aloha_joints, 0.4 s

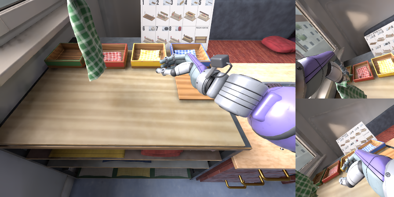R joints 77 55 -54 133 14 -47 132, 533 -45 191, 34 88 -34, 93 -36 0, 24, tips 15 27 124, 21 66 125, 4 66 125, -12 67 122. L joints 134 32 -61 101 49 -115 69, 587 147 376, 22 9 -97, -90 -36 -24, 0, tips 15 -38 125, 21 -50 126, 4 -50 126, -13 -48 122. Torso joints 299. Base. Head 0 50. Camera 196 0 436, 64 0 -77, 0 -100 0
[2.337, 0.552, -1.062, 1.770, 0.852, -2.010, 1.205, 0.00, 0.015, -0.038, 0.125, 0.021, -0.050, 0.126, 0.004, -0.050, 0.126, -0.013, -0.048, 0.122, 1.338, 0.955, -0.941, 2.328, 0.244, -0.820, 2.298, 0.25, 0.015, 0.027, 0.124, 0.021, 0.066, 0.125, 0.004, 0.066, 0.125, -0.012, 0.067, 0.122, 0.299, 0.000, 0.000, 0.000, 0.002, 0.872]

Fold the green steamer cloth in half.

[2.337, 0.552, -1.062, 1.770, 0.852, -2.010, 1.204, 0.00, 0.021, -0.084, 0.098, 0.018, -0.024, 0.112, 0.005, -0.036, 0.118, -0.013, -0.048, 0.122, 1.338, 0.955, -0.941, 2.329, 0.244, -0.820, 2.298, 0.25, 0.015, 0.027, 0.124, 0.021, 0.066, 0.125, 0.004, 0.066, 0.125, -0.012, 0.067, 0.122, 0.299, 0.000, 0.000, 0.000, 0.001, 0.872]
